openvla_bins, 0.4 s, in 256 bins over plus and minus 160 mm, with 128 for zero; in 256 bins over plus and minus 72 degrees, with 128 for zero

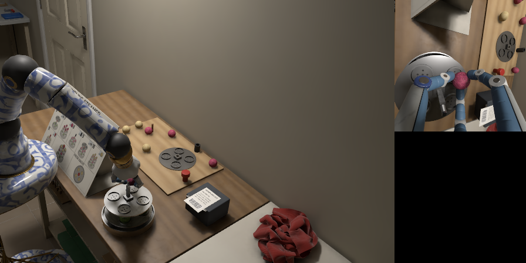R -230 166 1313, 0 50 87, 95 -28 16, 30, tips 0 -21 146, 21 11 146, -21 12 146. Base. Camera 1861, 9 -84 -53

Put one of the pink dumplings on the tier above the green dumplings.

125 142 136 128 128 128 28 128 128 128 128 128 128 128 128 128 128 128 128
